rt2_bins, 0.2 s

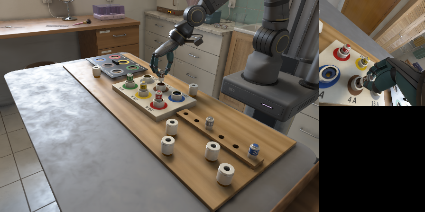R 460 -162 100, 0 0 -100, 93 -37 0, 15, tips 14 26 104, 20 53 105, 5 53 105. Base. Camera 938 408 408, -55 -66 -52, -78 62 4

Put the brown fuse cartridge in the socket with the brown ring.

0 128 129 125 128 128 128 254 128 128 128 128 128 128 128 128 128 128 128 128
